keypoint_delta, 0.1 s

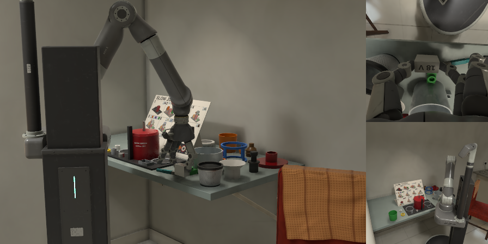R -9 517 1915, 0 100 0, -67 0 75, 53, tips 0 -40 175, 30 108 170, 0 37 178, -30 101 172. Base. Camera 1317, 0 17 98, 100 1 0

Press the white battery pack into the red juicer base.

R489479514480500504520500496t500531490i500502499m500454481r500496502 B500500500
